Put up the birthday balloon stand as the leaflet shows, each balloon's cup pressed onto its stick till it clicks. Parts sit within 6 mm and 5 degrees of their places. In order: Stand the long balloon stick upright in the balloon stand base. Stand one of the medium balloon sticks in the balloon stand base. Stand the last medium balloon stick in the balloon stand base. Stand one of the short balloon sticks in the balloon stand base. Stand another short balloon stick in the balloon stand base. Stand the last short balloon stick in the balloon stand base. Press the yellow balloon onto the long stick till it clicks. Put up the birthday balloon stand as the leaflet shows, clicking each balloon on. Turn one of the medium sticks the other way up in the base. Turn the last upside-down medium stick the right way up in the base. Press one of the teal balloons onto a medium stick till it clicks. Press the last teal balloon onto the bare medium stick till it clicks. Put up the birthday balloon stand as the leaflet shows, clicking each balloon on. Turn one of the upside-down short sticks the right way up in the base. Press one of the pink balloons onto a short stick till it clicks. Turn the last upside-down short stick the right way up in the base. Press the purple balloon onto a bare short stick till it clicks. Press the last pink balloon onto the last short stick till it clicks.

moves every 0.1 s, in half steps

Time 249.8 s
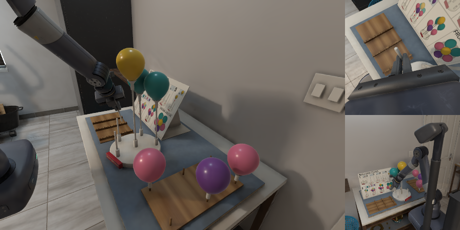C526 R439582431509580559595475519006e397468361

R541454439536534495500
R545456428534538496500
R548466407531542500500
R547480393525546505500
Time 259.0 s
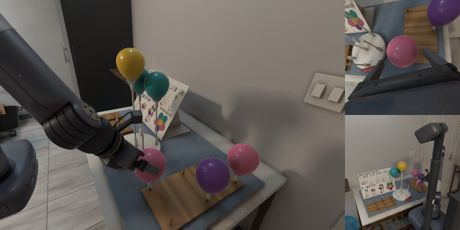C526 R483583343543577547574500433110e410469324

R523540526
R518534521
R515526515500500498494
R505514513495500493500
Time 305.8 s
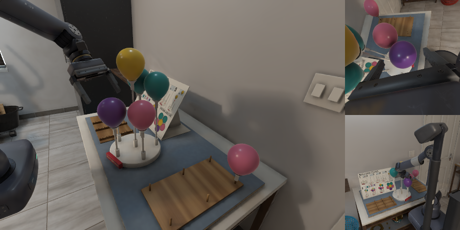C526 R444550385556577470445508417110e376460343

R541480429519478494500
R566488418521476492500
R585494425517478491500
R605500441512482490500
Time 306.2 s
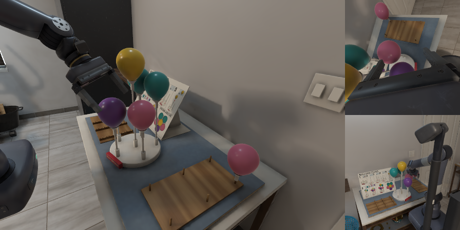C526 R459548369564576491461522411110e366459329

R618504457508486490500
R625508470505490493500
R628512478501492496500
R628518486498496498500
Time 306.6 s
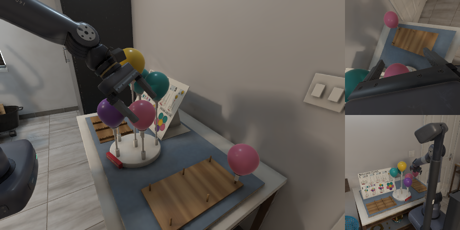C526 R485550363567574498468526409110e378459336

R626522490494498503500
R627526492491498506500
R625530494489498506500
R622534497487500505500
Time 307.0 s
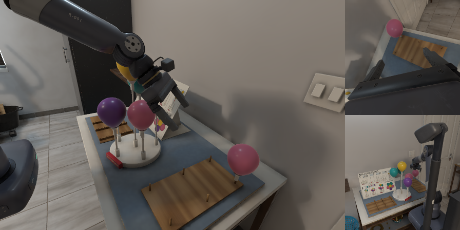C526 R512555362564576493469518407110e402466343

R620542498487500505500
R616550500485498505500
R610554501485498505500
R600554503486498503500
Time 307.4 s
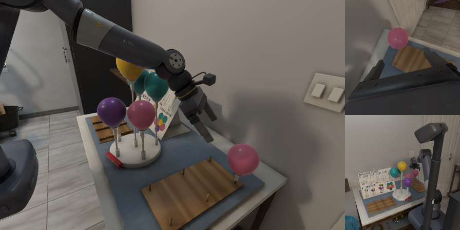C526 R537565362562577485469507405110e425480348

R586550502488498500500
R569544501490498500500
R551536500
R534528498496500501500
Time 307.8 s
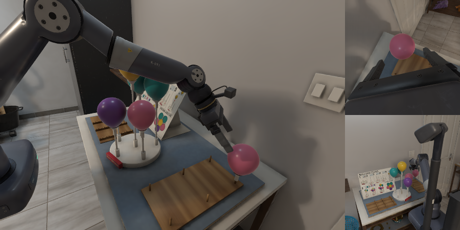C526 R550573362561577482470501405110e439494351

R518518497
R506508499
hold
hold
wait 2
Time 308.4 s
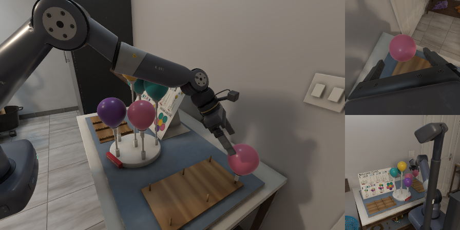C526 R552576361561577481470500405110e441497352

hold
hold
hold
R496498499
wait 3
R509512496
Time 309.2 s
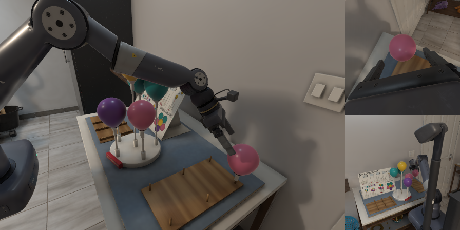C526 R552576361561577481470500405110e441497352

R521526492
R530538486
R533542483
R534544485
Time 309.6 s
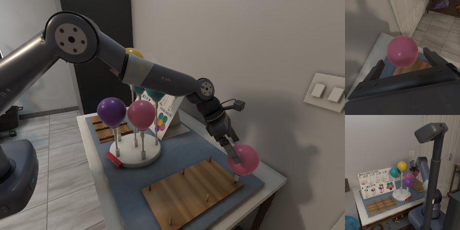C526 R558583359561577481470500405110e446505352

R532542488
R527534491
R520526490502500498494
R510512490509500494500
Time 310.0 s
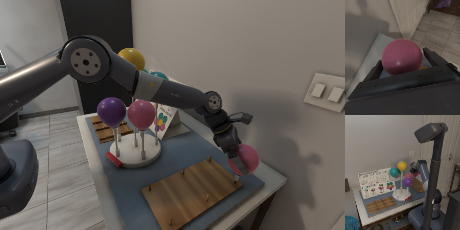C526 R564592357561577481470500405110e451515351

R500502488517500493500
R497496493513500495500
R495498497
hold
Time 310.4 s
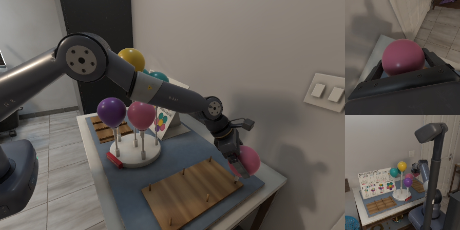C526 R564592356564576487470509405104e451513348

R498498498500500500494
hold
R498498498500500500494
hold
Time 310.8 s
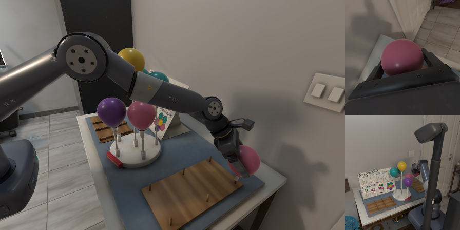C526 R564592355563576487470509405098e451513348

hold
R498498500500500500494
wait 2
R498480498500500500504
R496462499
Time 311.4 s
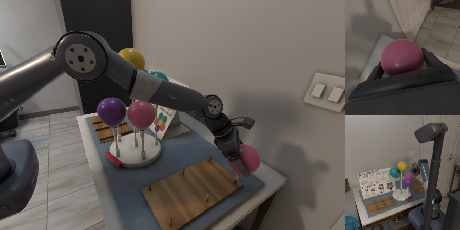C526 R564590355564576487470509405098e451512348

R485448499
R469448500499502504504
R441442499498504509500
R416442500496504513500
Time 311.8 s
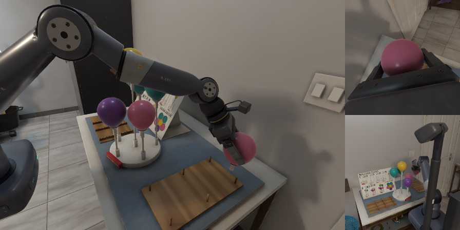C526 R556578355560578485468507405098e445502348

R396444499497506515500
R384448500495506515500
R380448498495506515500
R380448498496506513500
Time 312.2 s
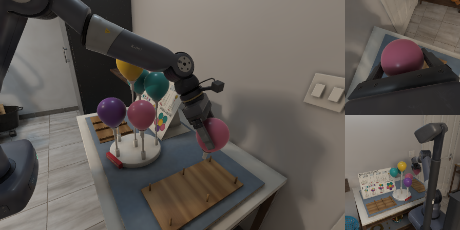C526 R531567355551583480464500407098e429483348

R380450498496506513500
R380452498496506513500
R378454499496504511500
R376454499496504511500
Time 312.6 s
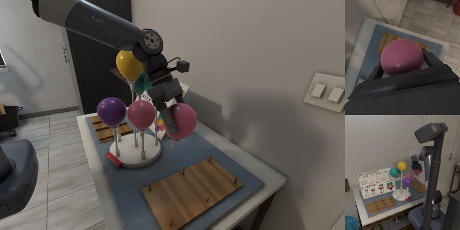C526 R509558355545586477461495408098e410469345

R378456501496506511500
R378456503494506509500
R377456505494506509500
R378458509496506509500
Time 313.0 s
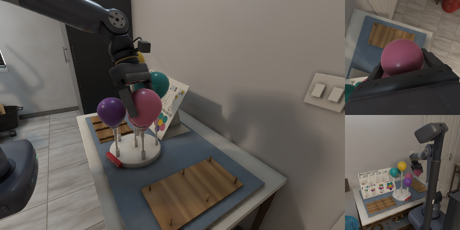C526 R480547357538588471458489410098e390462341

R377460517496506509500
R381462525494506509500
R387466538493506507500
R390468554495506505500
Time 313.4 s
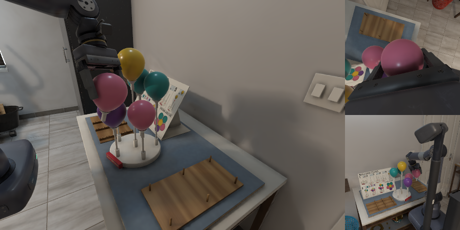C526 R457540362533588467456484412098e374459335

R399474570494508503500
R414480586494508499500
R436494602497508493500
R456510612501510485500
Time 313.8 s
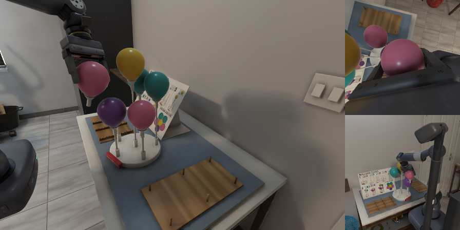C526 R439536379533586462450481415098e373459337

R479528616504510479500
R501544610503510475500
R518556596503508475500
R529560576504506477500
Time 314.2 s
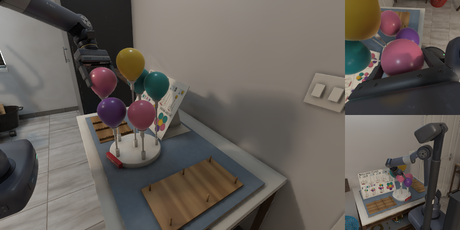C526 R438546404545580460441493419098e380463355

R530558551504504481500
R528554531503502485500
R520540510502500491500
R514528497501500496500
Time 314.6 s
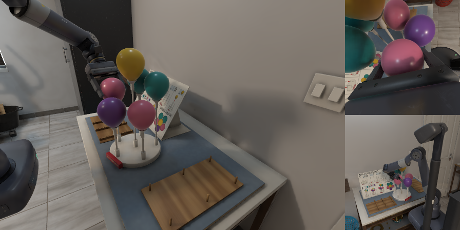C526 R443557410552576461440500420098e384467367

R507514495
hold
R500500498
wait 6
R502500498
R504500497
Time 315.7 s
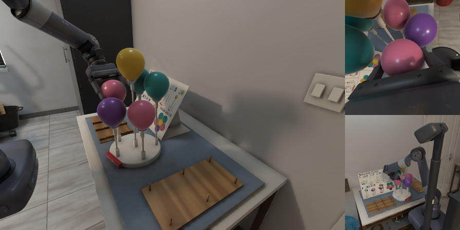C526 R444558410552576461439500420098e385468368

hold
hold
hold
R500500498
R498506500
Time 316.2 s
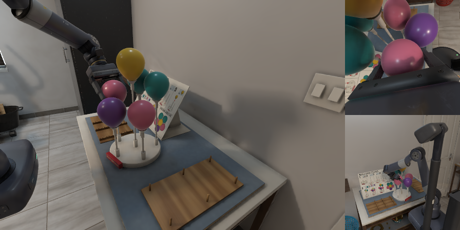C526 R444558410552576461439500420098e385468368

R498510502502500502500
R498510502
R498508500
R498510500
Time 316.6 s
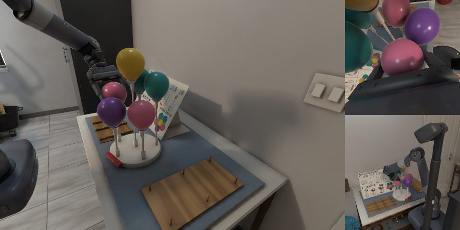C526 R444561411552576461439501420098e386468369

R500510498
R501510496
R503508495
R503506495
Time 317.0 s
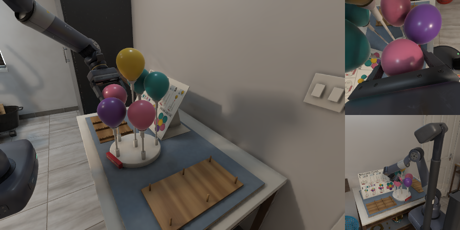C526 R444563411552576461440501420098e386469370

R503504493
R503504493
R503504495
R502506498
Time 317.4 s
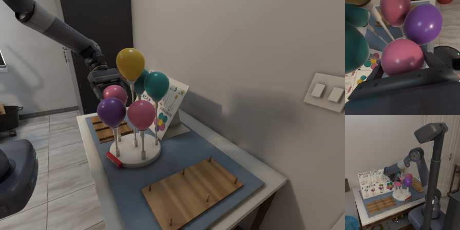C526 R445563410552576461439501420098e386469370

R500500498
R502500498
hold
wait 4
R501498496
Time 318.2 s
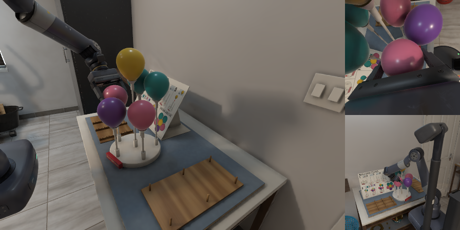C526 R445563410552576461439501420098e386469370

R501494496
R498494500
R494498503
R496502503
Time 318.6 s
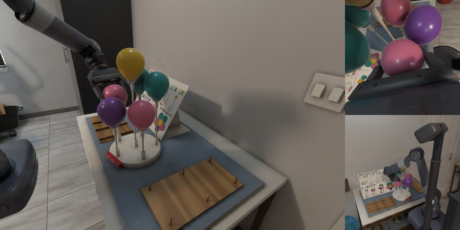C526 R444563410552576461439501420098e386469370

R498504500
R500508498
R499510496
R500498498
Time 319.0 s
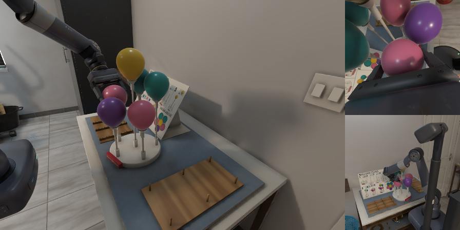C526 R444564411552576461439501420098e386469371

hold
hold
hold
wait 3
R501496496
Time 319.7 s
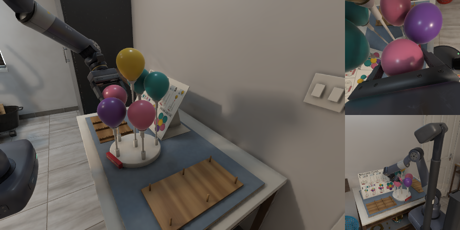C526 R444563411552576461439501420098e386469370

R501492496
hold
R502498498
R502504498
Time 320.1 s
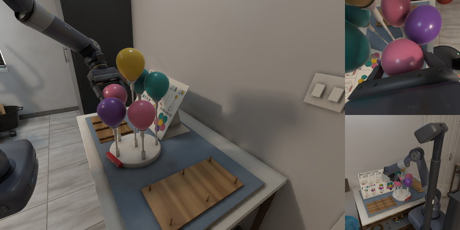C526 R444562410552576461439501420098e386469370

R502506498
R502508498
R500510498
R500498498
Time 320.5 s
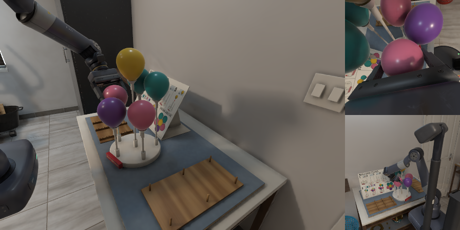C526 R445564411552576461439501420098e387469371

hold
hold
hold
hold
hold
